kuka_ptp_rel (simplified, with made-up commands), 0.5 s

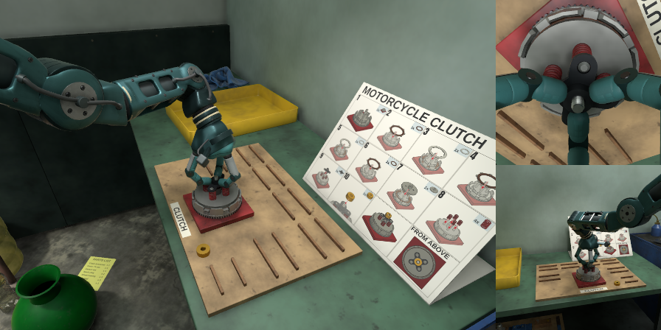R joints 3 43 42 -40 -90 -82, 586 -96 94, 0 0 -100, 15 99 0, 21, tips 0 -19 136, 16 9 137, -15 9 136. Torso joints 831. Base. Camera 101 -453 546, 73 40 -56, 49 -87 1

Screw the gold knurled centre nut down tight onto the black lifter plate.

PTP_REL {A1 0.59, A2 -4.90, A3 14.71, A4 -0.45, A5 -5.32, A6 -8.87}
GRIP(35.1)
SET_thumb({thumb_x 0.0, thumb_y -7.4, thumb_z 0.1})
SET_index({index_x 6.6, index_y 3.7, index_z 0.0})
SET_middle({middle_x -7.2, middle_y 3.8, middle_z 0.4})
